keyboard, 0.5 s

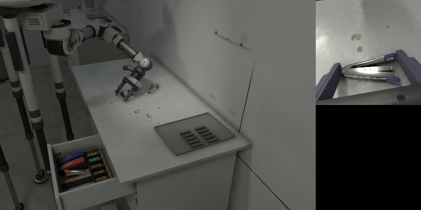R -208 781 1454, -62 67 -40, -56 -2 83, 92. Base. Camera 942, 0 50 86, 100 0 0

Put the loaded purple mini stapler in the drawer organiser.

> d2 r44 s65 i2 e10 l7 x6
